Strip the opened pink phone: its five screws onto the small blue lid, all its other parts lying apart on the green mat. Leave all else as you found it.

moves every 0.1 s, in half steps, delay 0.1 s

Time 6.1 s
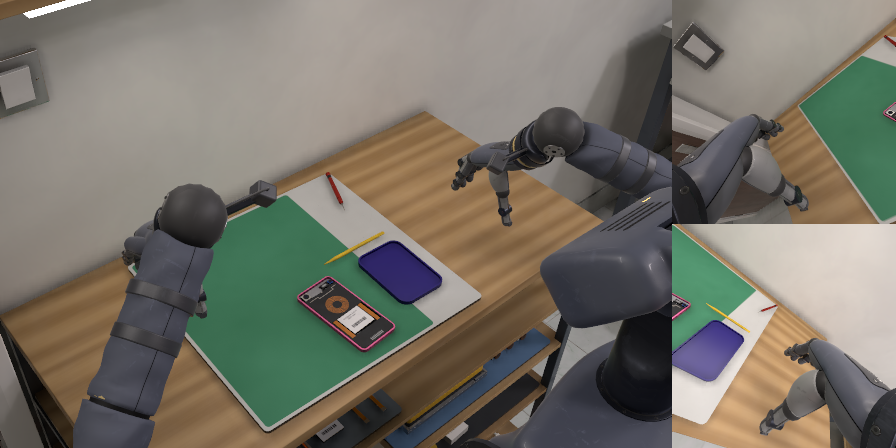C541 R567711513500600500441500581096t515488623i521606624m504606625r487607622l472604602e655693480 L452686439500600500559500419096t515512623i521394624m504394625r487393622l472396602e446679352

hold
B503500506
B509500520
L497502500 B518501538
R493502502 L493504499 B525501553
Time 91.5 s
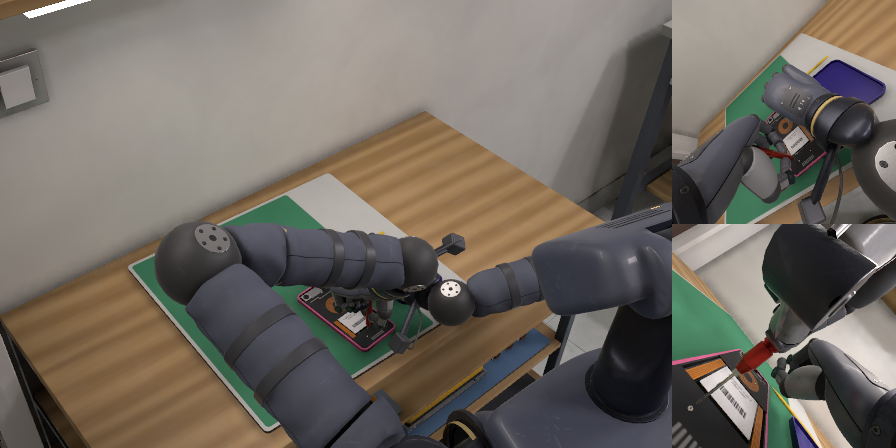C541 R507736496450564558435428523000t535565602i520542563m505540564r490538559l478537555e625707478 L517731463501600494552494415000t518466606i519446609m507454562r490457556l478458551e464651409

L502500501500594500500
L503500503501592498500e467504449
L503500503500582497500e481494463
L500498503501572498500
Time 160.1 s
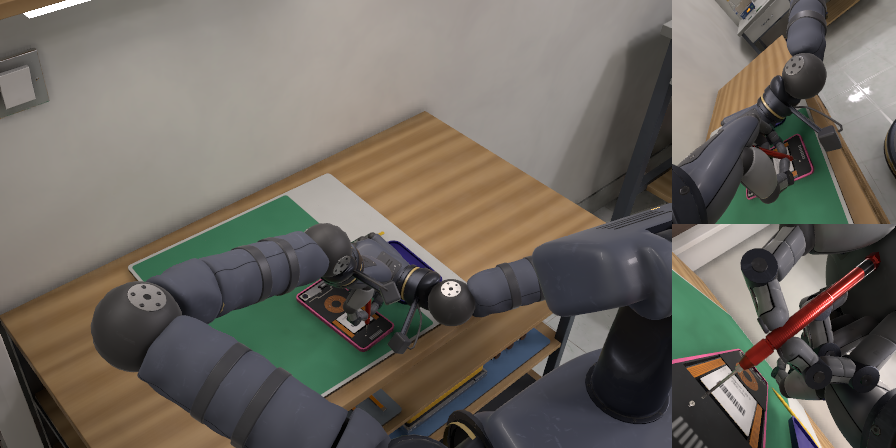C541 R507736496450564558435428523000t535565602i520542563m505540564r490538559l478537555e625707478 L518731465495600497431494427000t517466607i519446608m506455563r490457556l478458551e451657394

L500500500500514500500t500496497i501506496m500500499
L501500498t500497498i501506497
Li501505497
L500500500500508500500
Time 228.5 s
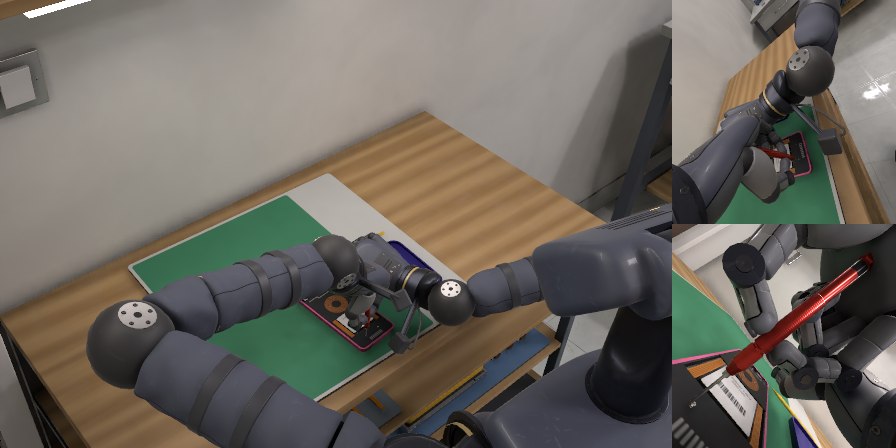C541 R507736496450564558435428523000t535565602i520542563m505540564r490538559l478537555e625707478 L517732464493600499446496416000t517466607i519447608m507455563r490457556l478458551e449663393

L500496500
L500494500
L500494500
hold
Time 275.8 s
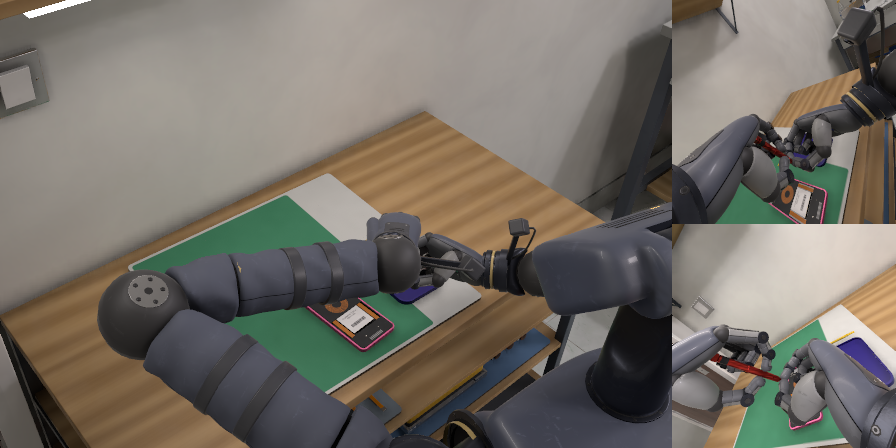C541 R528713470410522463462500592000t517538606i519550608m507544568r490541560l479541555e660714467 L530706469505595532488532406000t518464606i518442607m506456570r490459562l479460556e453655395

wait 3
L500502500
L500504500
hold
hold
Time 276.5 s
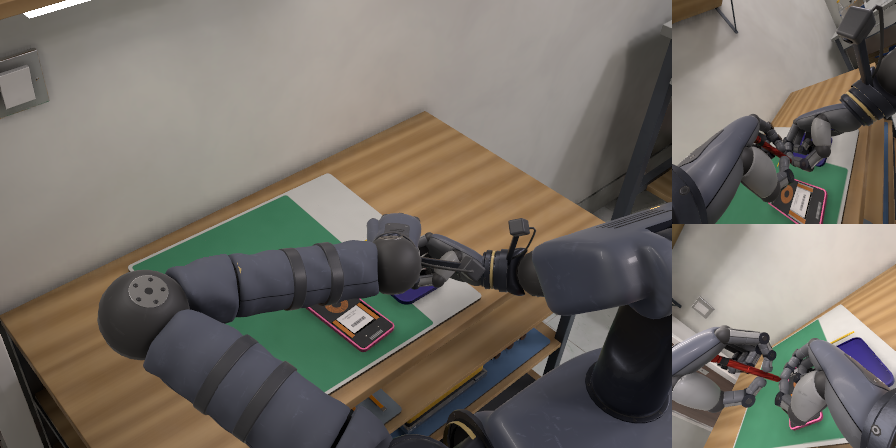C541 R528713470410522463462500592000t517538606i519550608m507544568r490541560l479541555e660714467 L530706469505595532488532406000t518464606i518442607m506456570r490459562l479460556e453655396

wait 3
L500502503t500497499i500503499
Lt501495498i501505498m500500497r500500498l500500498
Lr500500497
Rt502505498 L499502502t501494497i501504498m500500497l500500498
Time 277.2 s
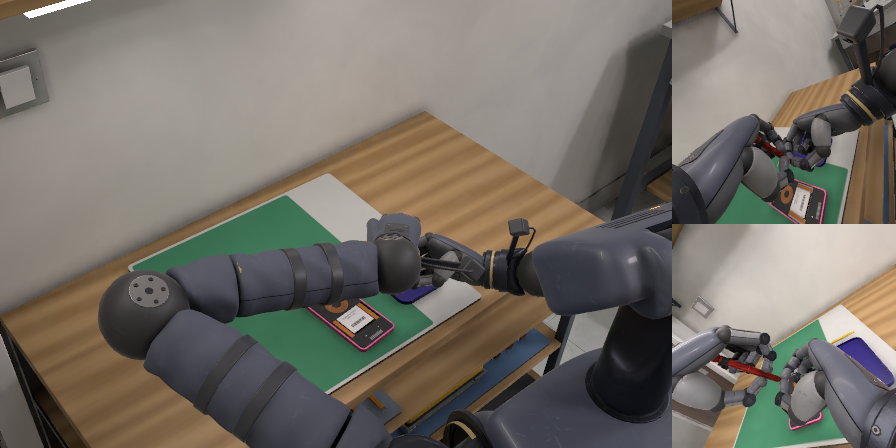C541 R528713471410522463462500592000t517538606i519550608m507544568r490541560l479541555e660714467 L530706469505595532488532406000t518464606i519443607m507456570r490459562l479460556e453655396

L500502503m500500497r500500497l500499498
Lm500500497l500499498
L500502503m500500497r499499498l500499498
Rm500500501 Lm500499498r499499498l500499498
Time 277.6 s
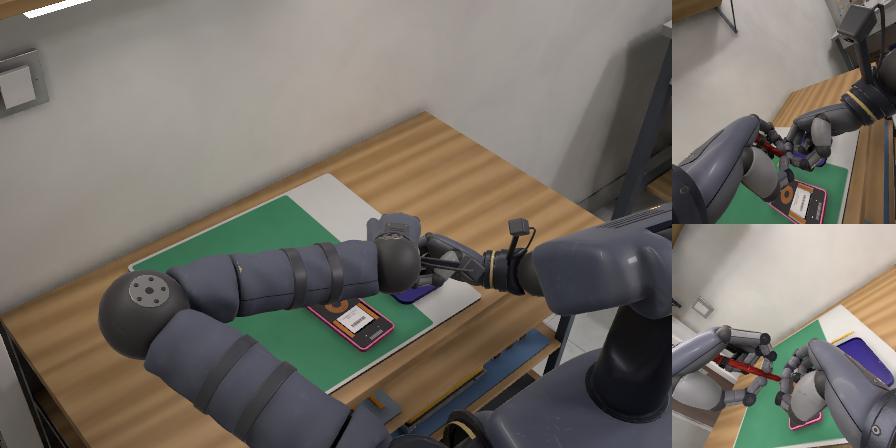C541 R528713471410522463462500592000t517539606i519551608m507544568r490541560l479541555e660714467 L530706470505595532488532406000t518464606i519444607m507456565r490459558l479459553e453655396

R500498497i501496498r500500501 Lm500499498
Rl500499501
Rm500500501 Lr500499499
Rr500500501
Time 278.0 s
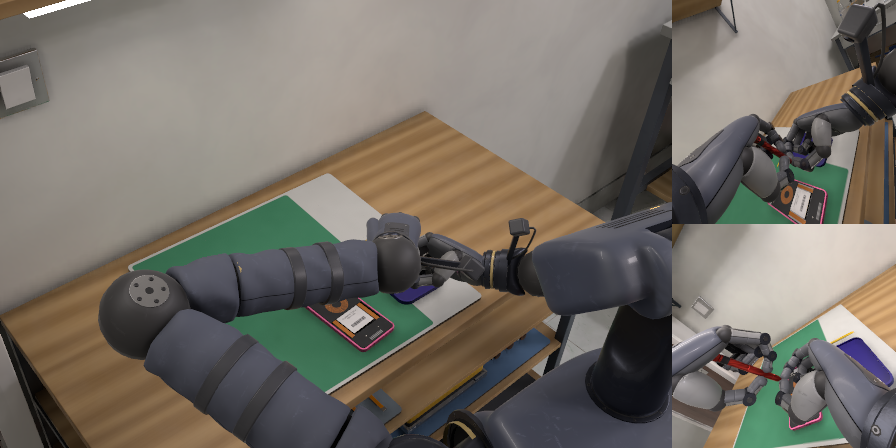C541 R528713471410522463462500592000t517539606i520551608m507544568r490541561l479540555e660714467 L530706470505595532488532406000t518464606i519444607m507455563r490458556l478458551e453655396

Rt502503498
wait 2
Rt501502499i500498499
Rt500501500i500499500
Rt500498500i500501500
Rt500497500i500503500
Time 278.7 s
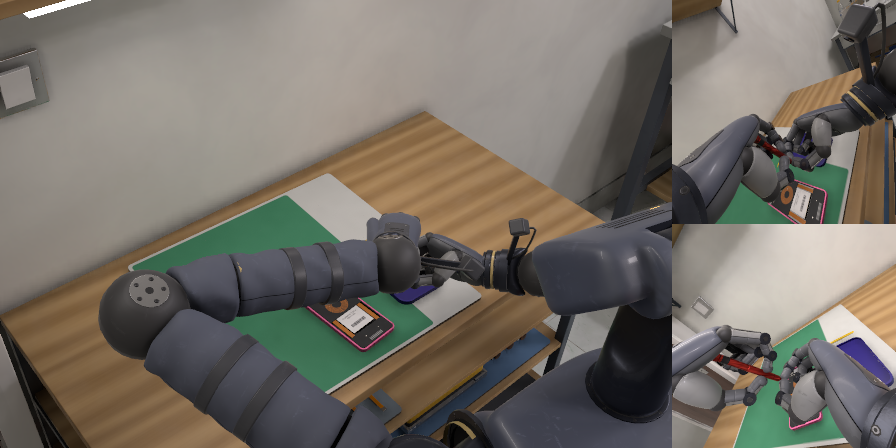C541 R528713471410522463462500592000t517539606i519551608m507544569r490541562l479540556e660714467 L530706470505595532488532406000t518464606i519444607m507455563r490457556l478458551e453655396

Rt501495500i500504500
Rt500492500i499510500m500500501r500500501l500500501
Rt500491500i498514499m500500503r500500502l500500502 Lt500496498i500502499
Rt500495500i498511499m500500504 L500500500t500498500i500501500m500500501r500500501l500500501
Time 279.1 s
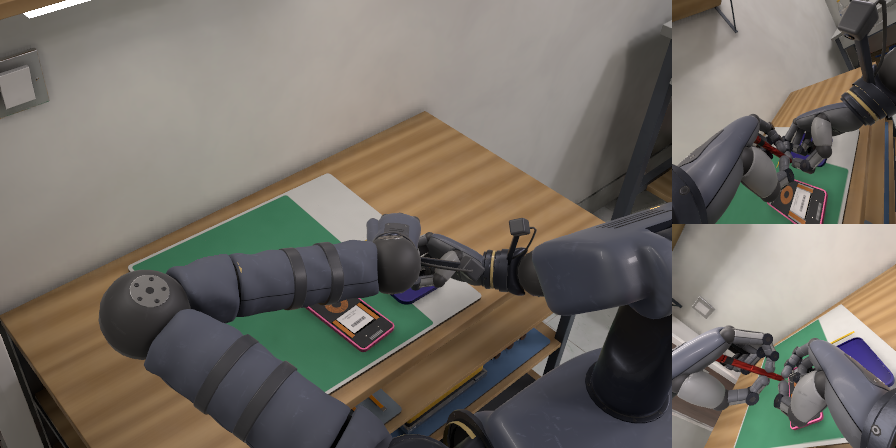C541 R528713470410522463462500592001t517534606i519556608m507544569r490541562l479540556e660714467 L530706470505595532488532406000t518463606i519443607m507455563r490457556l478458551e453655396

Ri499504500r500500502l500500502 Lm500500502r500500502l501501502
Rm499500502r499500502 Lt500498499m500500503
Ri500498500 Lt500497499i500502499r500501502
Ri500499500l501500501
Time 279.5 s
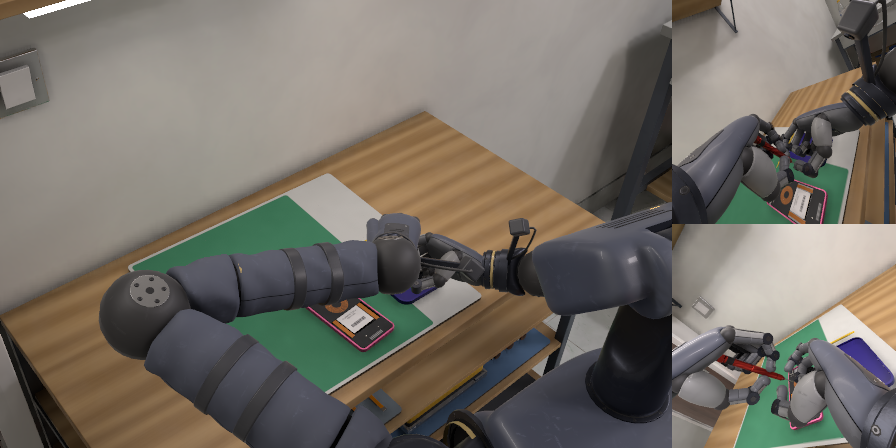C541 R528713470410522463462500592011t517529606i517566608m507544573r490541564l478540558e660714467 L530707470505595532488532406000t518463606i519443608m507455565r490458558l479459553e453655396

Rm500500501r500499501 Lm500501501l500500501
Lr500500501
R504502501
R512506505 Lm500500501
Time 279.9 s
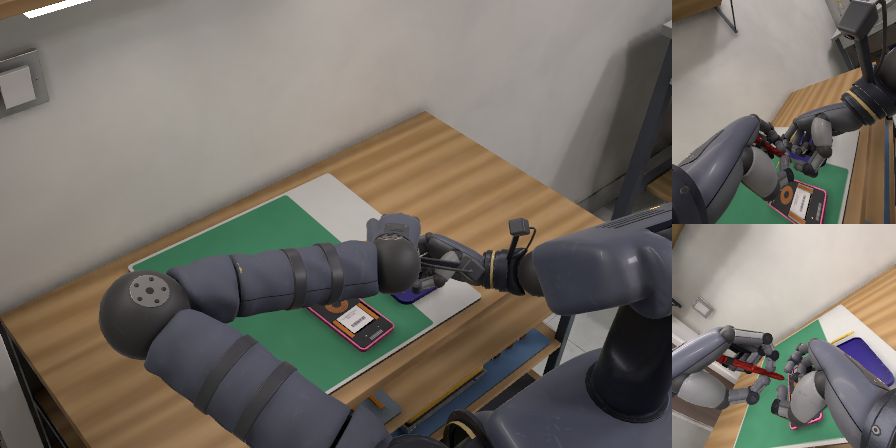C541 R528713470410522463462500592010t517529606i518566608m506543574r490540566l479539559e660714467 L530707470505595532488532406000t518463606i518443608m507456566r490459559l478459554e453655396

R524508509
R533508514
R529506511
hold
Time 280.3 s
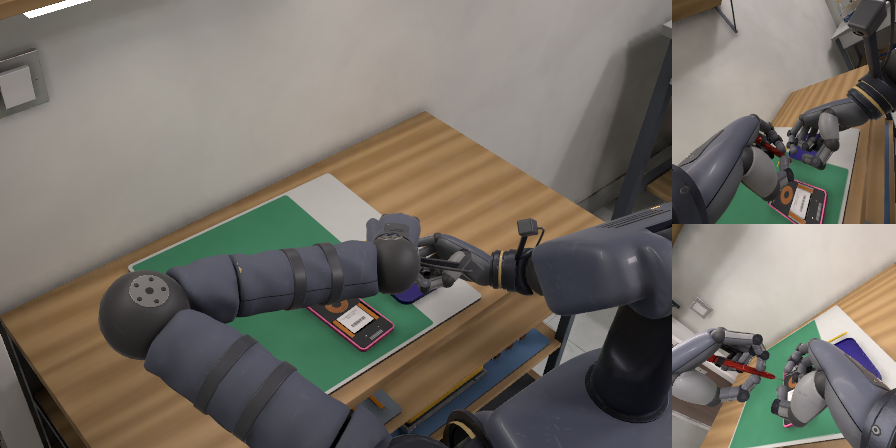C541 R532715472410522463462500592010t517529606i518566608m506543574r490540566l479539559e665712465 L530707470505595532488532406000t518463606i518443608m507456567r490458559l478459554e453655396

hold
hold
R500500500
L496498499499502502500
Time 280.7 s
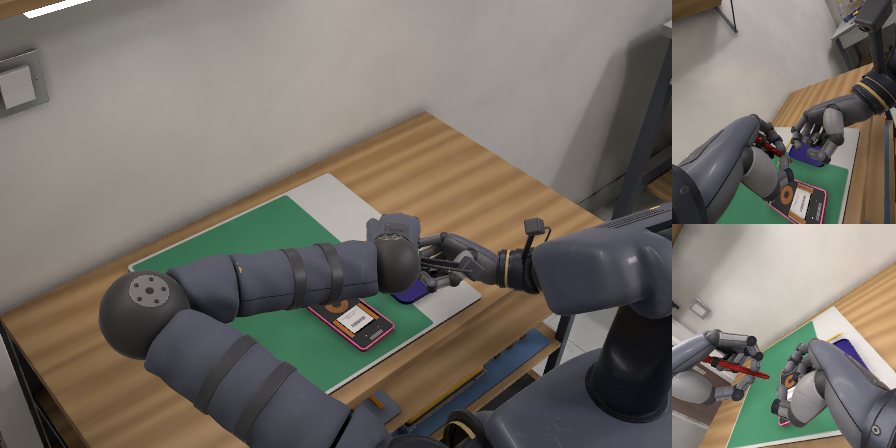C541 R534715473410522463462500592010t517529606i518566608m506543574r490540566l479539559e666712464 L530707470505595532488532406000t518463606i518443608m507456567r490458559l478459554e453655396

L475496492493512502500
L453494487487524503500
L440492484486530501500
L440492484487532500500e476490426
